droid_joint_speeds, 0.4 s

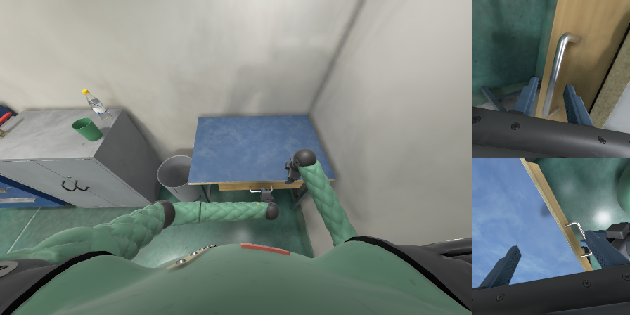R joints -7 25 -7 126 20 -99 -52, 546 -312 912, 24 0 -97, -92 31 -23, 100. L joints 29 10 -94 91 -20 -82 5, 519 -188 726, 74 0 -67, 67 -3 74, 40. Torso joints 905. Base. Camera 132 -8 1655, 58 -3 -81, -5 -100 0

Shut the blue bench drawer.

[0.00, 0.00, 0.00, -0.01, 0.00, 0.01, 0.00, 0.09, -0.02, 0.07, 0.05, 0.29, 0.16, -0.17, -0.11, 0.45, 0.005, 0.000, 0.000, 0.000]
